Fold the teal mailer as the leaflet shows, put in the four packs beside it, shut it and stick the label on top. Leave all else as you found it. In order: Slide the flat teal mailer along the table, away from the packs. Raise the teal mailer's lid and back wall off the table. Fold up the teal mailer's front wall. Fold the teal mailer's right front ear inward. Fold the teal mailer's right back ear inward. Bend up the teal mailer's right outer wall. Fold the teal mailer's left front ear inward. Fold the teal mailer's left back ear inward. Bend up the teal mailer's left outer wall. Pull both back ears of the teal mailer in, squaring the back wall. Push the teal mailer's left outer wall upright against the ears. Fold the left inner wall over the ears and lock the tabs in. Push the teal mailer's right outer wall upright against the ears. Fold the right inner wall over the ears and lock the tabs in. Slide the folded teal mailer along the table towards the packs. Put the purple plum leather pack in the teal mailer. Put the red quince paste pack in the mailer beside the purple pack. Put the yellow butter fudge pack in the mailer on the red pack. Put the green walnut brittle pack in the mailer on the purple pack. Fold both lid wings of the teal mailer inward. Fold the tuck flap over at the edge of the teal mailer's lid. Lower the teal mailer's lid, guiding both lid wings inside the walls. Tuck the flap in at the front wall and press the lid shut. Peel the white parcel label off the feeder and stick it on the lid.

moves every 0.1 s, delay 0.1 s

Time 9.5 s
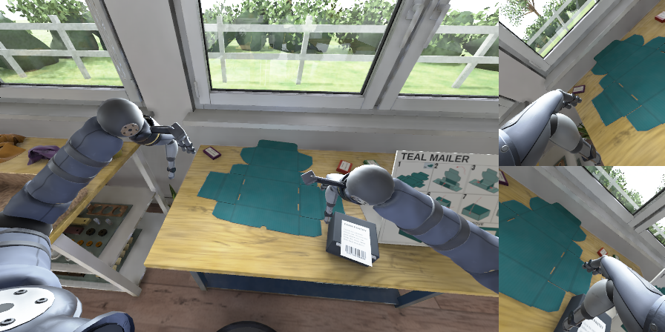C542 R559612331500600500525500597096t515488623i521606624m504606625r487607622l472604602e618588265 L451592354500600500475500403096t515512623i521394624m504394625r488393622l472396602e386586294 E514542

hold
R500502500 L500502500
R500508500e500508500 L500508500e500508500
R500513500e500514500 L500513500e500514501
R500513500e500514500 L500512500e500514501
L500505500
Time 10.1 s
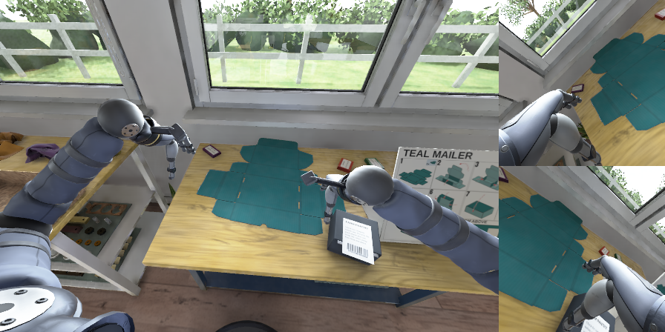C542 R559612331500600500525500597096t515488623i521606624m504606625r487607622l472604602e618587265 L451592354500600500475500403096t515512623i521394624m504394625r488393622l472396602e386585294 E514542

hold
hold
hold
hold
hold
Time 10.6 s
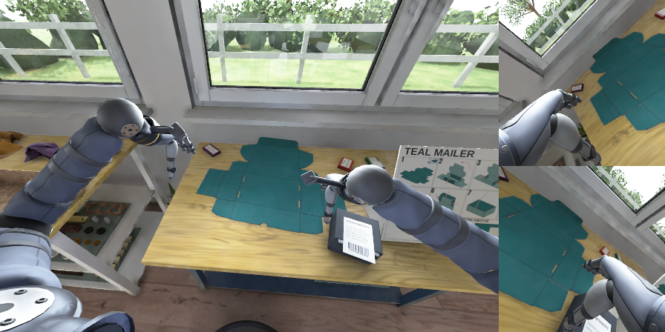C542 R559612331500600500525500597096t515488623i521606624m504606625r487607622l472604602e618588265 L451592354500600500475500403096t515512623i521394624m504394625r488393622l472396602e386586294 E514542

B500500494
B500500483
B500500470
R502500499 L502500500 B500500458
R502500499 B500500448
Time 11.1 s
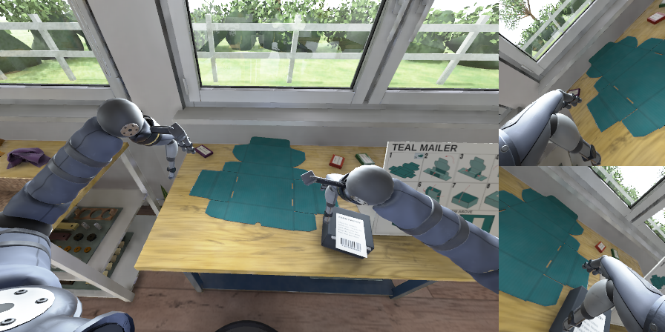C542 R559612331500600500525500597096t515488623i521606624m504606625r487607622l472604602e619588265 L451592354500600500475500403096t515512623i521394624m504394625r488393622l472396602e386586294 E514542

L502500500 B500500440
R501500500 B500500433
B500500427
B500500423
R501500499 B500500422
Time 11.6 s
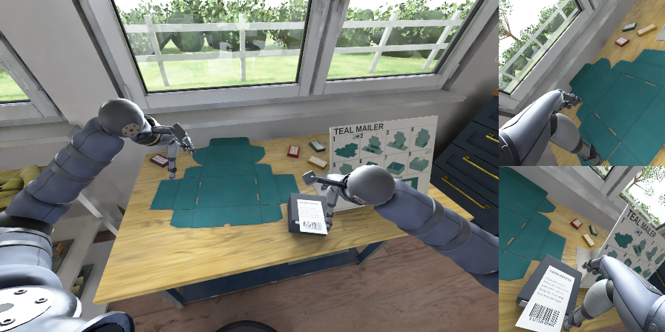C542 R559612330500600500525500597096t515488623i521606624m504606625r487607622l472604602e617588268 L451592354500600500475500403096t515512623i521394624m504394625r488393622l472396602e384586291 E514542

B500500423
B500500425
B500500429
R499500500 B500500436
B500500444
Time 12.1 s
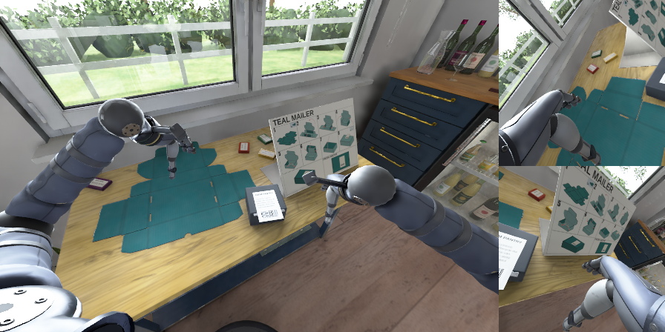C542 R559612330500600500525500597096t515488623i521606624m504606625r487607622l472604602e619588265 L451592354500600500475500403096t515512623i521394624m504394625r488393622l472396602e386586294 E514542

B500500453
L499500500 B500500463
R499500500 B500500475
B500500488
R498500501 L498500499 B496500497
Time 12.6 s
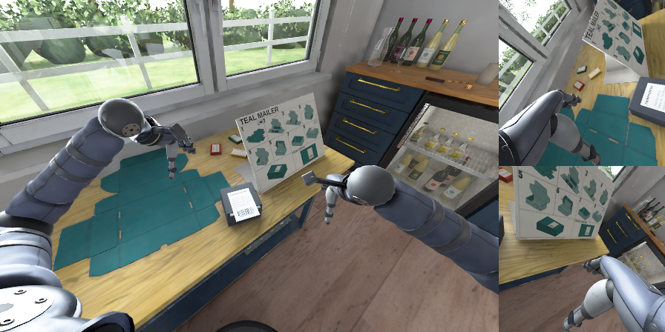C542 R559612330500600500525500597096t515488623i521606624m504606625r487607622l472604602e618588265 L451592354500600500475500403096t515512623i521394624m504394625r488393622l472396602e386586294 E514542

B485500501
B470500501
B457500501
B447500500
B442500500
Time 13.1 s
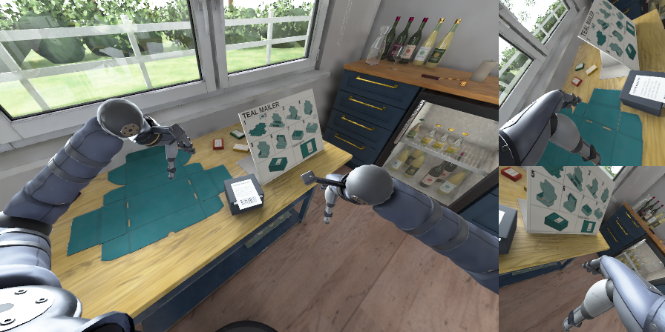C542 R558612331500600500525500597096t515488623i521606624m504606625r487607622l472604602e618588265 L451592353500600500475500403096t515512623i521394624m504394625r488393622l472396602e386586294 E514542

B441500500
B445500500
B452500500
B463500500
B476500500
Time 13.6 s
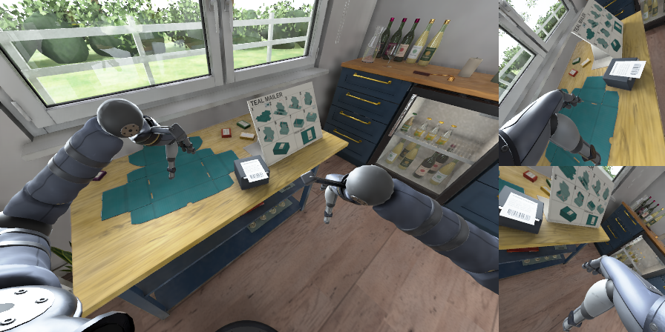C542 R559612331500600500525500597096t515488623i521606624m504606625r487607622l472604602e619588268 L451592354500600500475500403096t515512623i521394624m504394625r488393622l472396602e387586297 E514542

B490500501
B500500506
R501501502 B505500516
B506500527
R498499500 L498500499 B507500538
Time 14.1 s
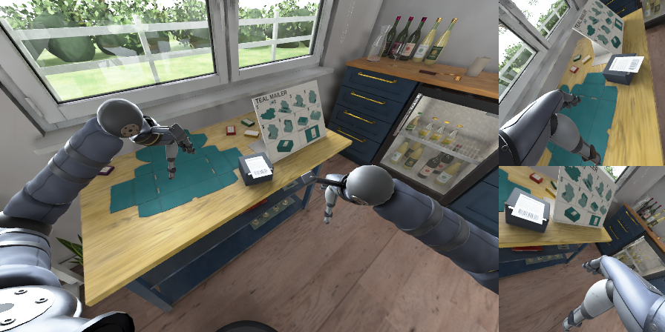C542 R558612331500600500525500597096t515488623i521606624m504606625r487607622l472604602e618588265 L450592353500600500475500403096t515512623i521394624m504394625r488393622l472396602e386586294 E514542

B508500547
L498500500 B510500555
B511501562
B512501569
B513501573
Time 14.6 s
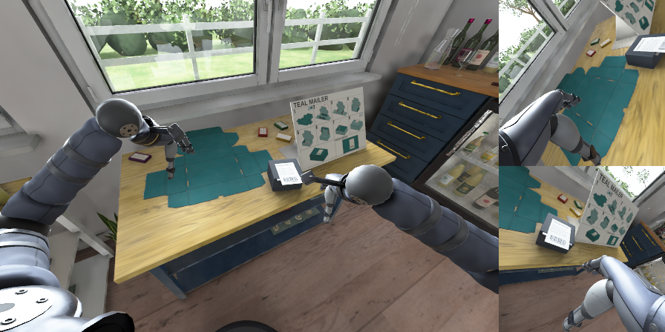C542 R558612331500600500525500597096t515488623i521606624m504606625r487607622l472604602e618588265 L450592353500600500475500403096t515512623i521394624m504394625r488393622l472396602e386586293 E514542

B514501576
R499500500 B515501579
L500500500 B515501581
B515501580
B514501578
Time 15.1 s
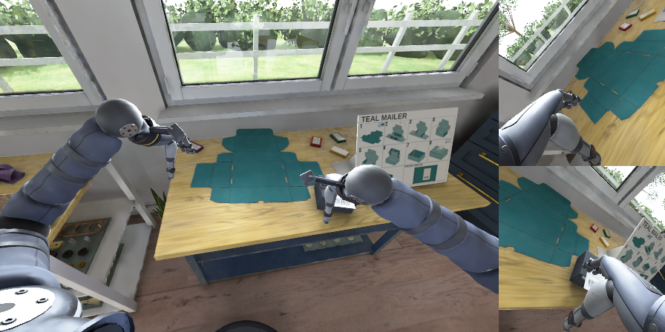C542 R558612331500600500525500597096t515488623i521606624m504606625r487607622l472604602e618588266 L450592353500600500475500403096t515512623i521394624m504394625r488393622l472396602e386586293 E514542

B513501574
B513501570
B512501563
B510501556
B509501547
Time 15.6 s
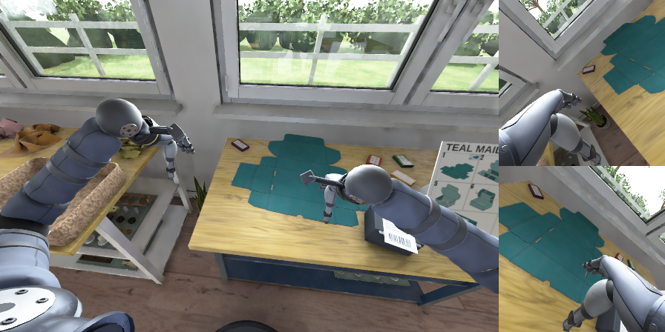C542 R558612331500600500525500597096t515488623i521606624m504606625r487607622l472604602e618588265 L450592353500600500475500403096t515512623i521394624m504394625r488393622l472396602e386586293 E514542

R501499499 L501499499 B507501538
B505500528
R502500499 B503500518
B502500509
R501500499 L502499500
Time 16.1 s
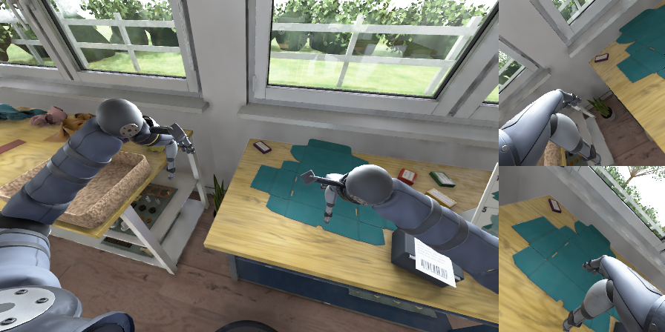C542 R559612331500600500525500597096t515488623i521606624m504606625r487607622l472604602e618588265 L450592353500600500475500403096t515512623i521394624m504394625r488393622l472396602e386586294 E514542

hold
L500500500
hold
hold
hold
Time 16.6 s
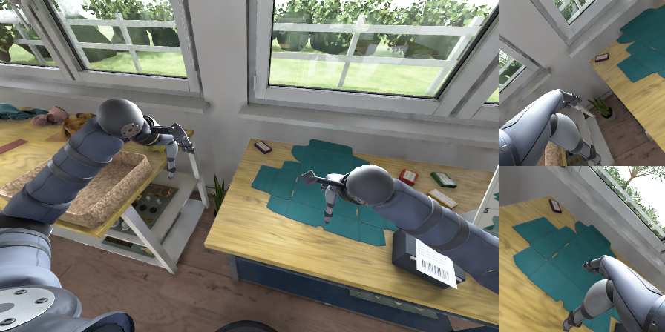C542 R559612331500600500525500597096t515488623i521606624m504606625r487607622l472604602e618588265 L450592354500600500475500403096t515512623i521394624m504394625r488393622l472396602e386586294 E514542

E499500
E486497
E462490
E429482
E397473
E371467
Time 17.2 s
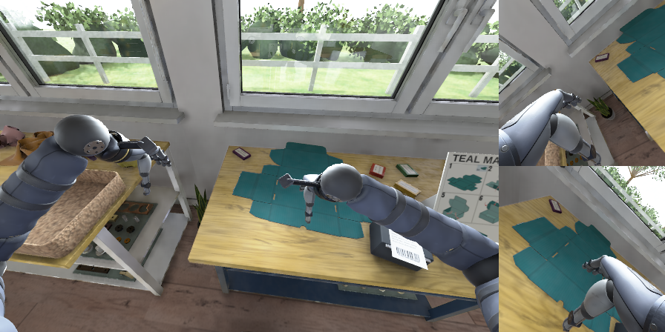C539 R532614341500600500500500600096t515488623i521606624m504606625r487607622l472604602e606590292 L422593337500600500499500400096t515512623i521394624m504394625r488393622l472396602e374587263 E500539

E356463
E352463
E360465
E379469
E408476
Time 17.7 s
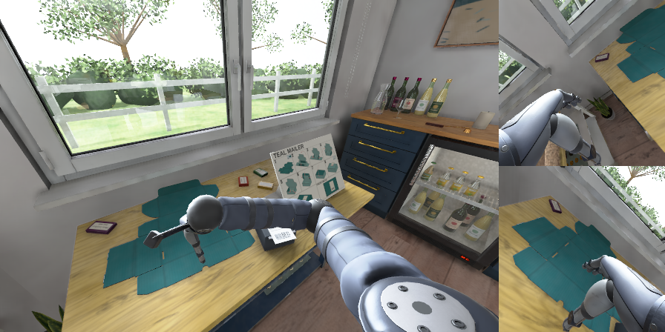C528 R447618331500600500432500573096t515488623i521606624m504606625r487607622l472604602e534594346 L369597252500600500568500427096t515512623i521394624m504394625r488393622l472396602e384592166 E457528

E444485
hold
hold
hold
hold
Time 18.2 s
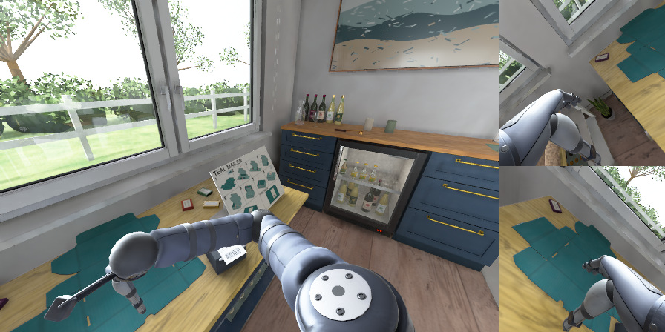C525 R428619318500600500419500558096t515488623i521606624m504606625r487607622l472604602e510595350 L367599226500600500581500441096t515512623i521394624m504394625r488393622l472396602e398593144 E446525

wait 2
E501501
E514509
E541525
E575545
E607563
E629576
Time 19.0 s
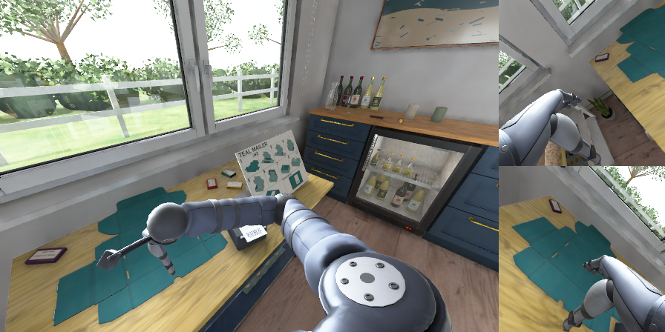C534 R453615334500600500437500577096t515488623i521606624m504606625r487607622l472604602e541592344 L371595261500600500563500422096t515512623i521394624m504394625r488393622l472396602e381589174 E460534

E639582
E634579
E616568
E585550
hold
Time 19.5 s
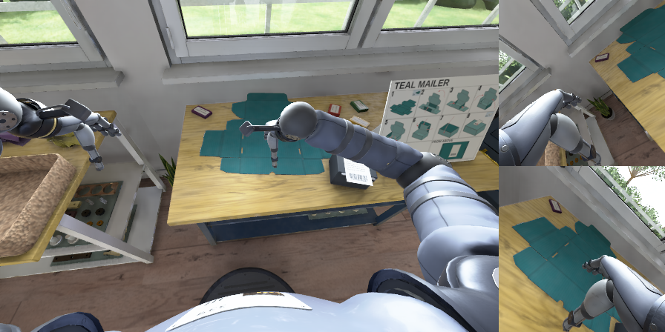C556 R530607345500600500498500600096t515488623i521606624m504606625r487607622l472604602e604583298 L419587338500600500502500400096t515512623i521394624m504394625r488393622l472396602e373581264 E499556

hold
hold
hold
hold
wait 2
R505501502 L505502504
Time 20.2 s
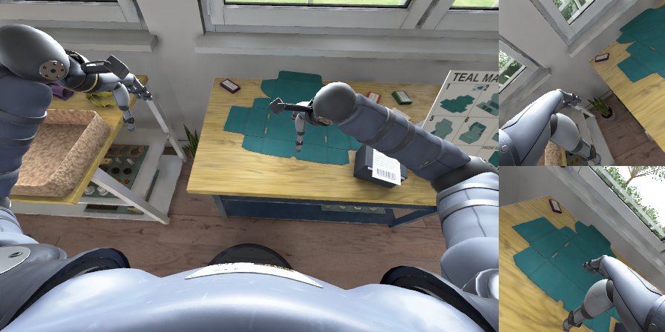C559 R538607343500600500506500600096t515488623i521606624m504606625r487607622l472604602e609583290 L427586345500600500494500400096t515512623i521394624m504394625r488393622l472396602e376580274 E503559

R511503505 L511506508500501500500
R520506510499501500500 L521512516499502501500
R529508514498501500500 L529517523499502501500
R535510518498501499500 L536520528499503501500
R537511519499501499500 L538521529499503501500
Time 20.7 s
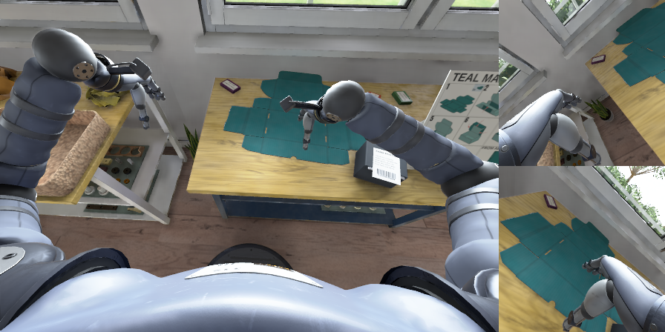C559 R548609348500600498506502600096t515488623i521606624m504606625r487607622l472604602e616582284 L437592353499600498492498400096t515512623i521394624m504394625r488393622l472396602e386586286 E503559

R538510518499501499500 L539521529499503501500
R538510518498501499500 L538522529499504501500
R537510519 L538522529499504501500
R537511519499501500500 L538522530499503501500
R538511518499502499500e507495493 L538522530499503501500
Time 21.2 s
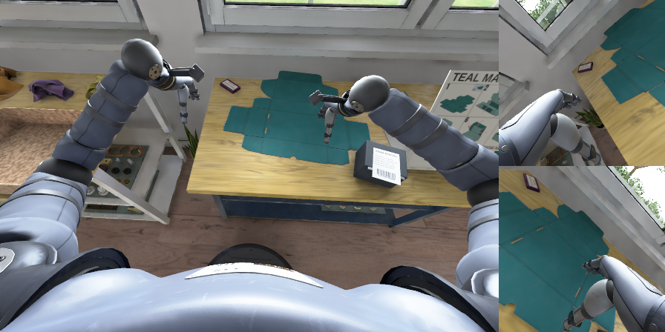C559 R568615358502600495508505600096t515488623i521606624m504606625r487607622l472604602e622580278 L458604368497600495485495401096t515512623i521394624m504394625r488393622l472396602e405591300 E503559

R537511518498502499500e506494495 L539522530499503501500
R537510519 L538522530499503501500
R537510519499501499500 L538522530500503501500
R538510518499501499500 L538522529500503501500
R537510518498501499500 L538521529499503500500
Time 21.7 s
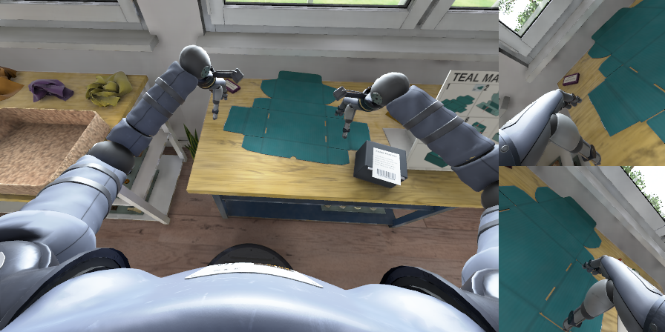C559 R589621368503600492511508599096t515488623i521606624m504606625r487607622l472604602e623578277 L479616384494600493479492403096t515512623i521394624m504394625r488393622l472396602e426591310 E503559

R535510518 L536520528499503500500
R531509516499501499500 L532519526500503501500
R523506511 L523514519500502500500
R514503507500501500500 L514508511500501500500
R506501503 L505504505
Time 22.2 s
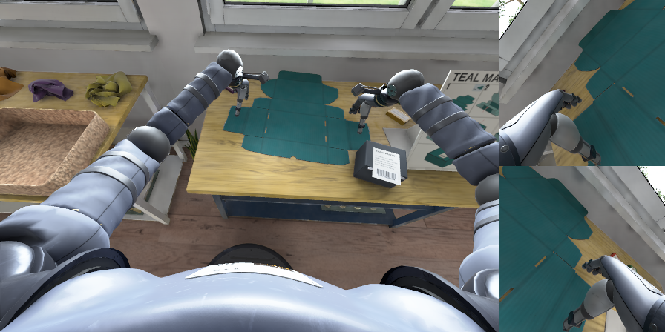C559 R605626376504599489512511599096t515488623i521606624m504606625r487607622l472604602e621578279 L495625397492599491475489404096t515512623i521394624m504394625r488393622l472396602e444586315 E503559

hold
hold
hold
R499502499 L500502499
R499506499 L500506499
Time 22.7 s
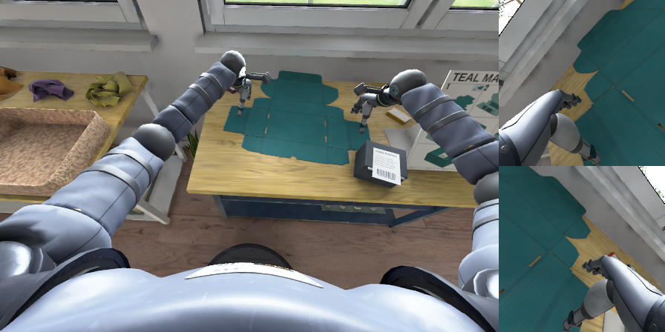C559 R606626376503599489513510599096t515488623i521606624m504606625r487607622l472604602e621578279 L496626398492599491475489404096t515512623i521394624m504394625r488393622l472396602e445586315 E503559

R498510499 L501510499
R498513499 L501513498
R498513499 L501513498
R498510499 L501511498
R496506497 L502505496
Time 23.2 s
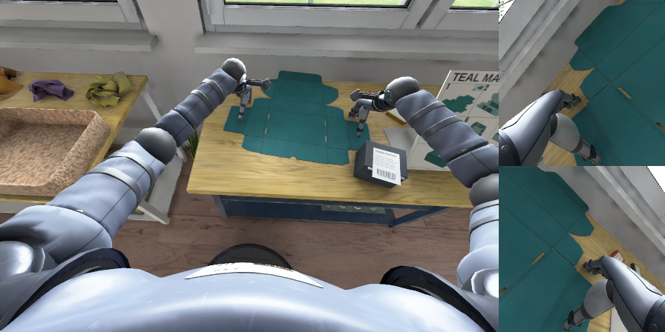C559 R605631376503599489513510599096t515488623i521606624m504606625r487607622l472604602e621580279 L497631397492599491475489404096t515512623i521394624m504394625r488393622l472396602e445588314 E503559

R493504495 L501503494
R485504497 L495503495
R476503499 L487503497
R468503502m502497501e491502511 L477503501m500503501
R466503505 L469502505m500503501
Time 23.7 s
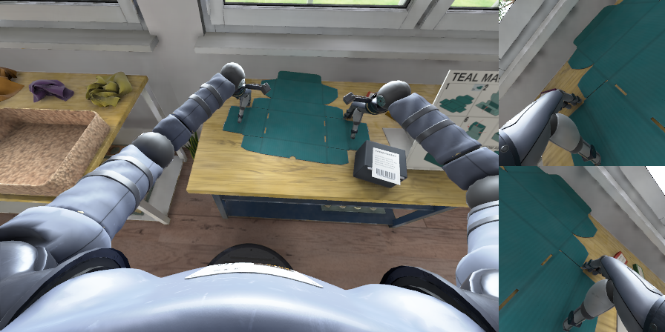C559 R599632375504599491513509599096t515488623i521606624m503608625r487607622l472604602e620581279 L495632395492599492474490404096t515512623i521394624m505392625r488393622l472396602e442590313 E503559

R466503507 L466502508
R468503506m502498501 L468503507m499503501
R474503505 L475503505
R482503503 L482503504
R490503502m502498501 L490503502
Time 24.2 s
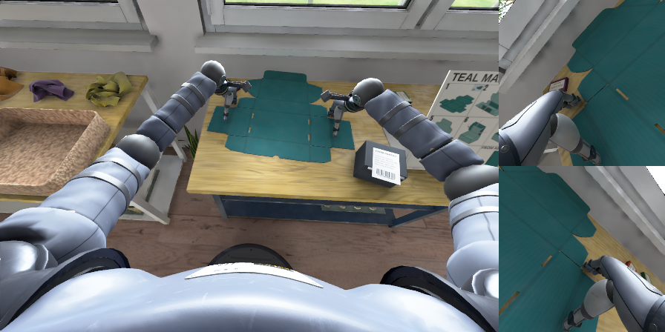C559 R583632378504599491513509599096t515488623i521606624m504606625r487607622l472604602e613583287 L480632399492599492474491404096t515512623i521394624m505394625r488393622l472396602e433591312 E503559

Ri501500500
R499504500m502499501 Lm498501500
hold
hold
R499504497498499500500 L498503496499499500500m499500500e494500499
R498504493 L497503491
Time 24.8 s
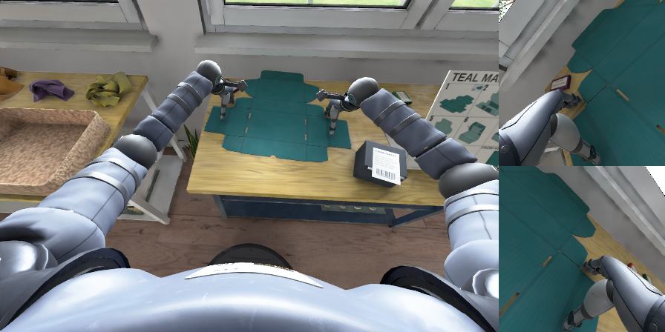C559 R581632379504600491513509599096t515488623i521606624m504605626r487607622l472604602e613584287 L478632399492599492474490404096t515512623i521394624m504394625r488393622l472396602e433591312 E503559

R497504487m502499500 L496503487m500501501
R496504480498500500500 L496502484
R494504474498503500500i499499500 L496502485499503501500
R493503469498505501500m500496501 L495502488499505501500m501504501
R491503467498505501500m499496501 L494502486498505500500m501504501
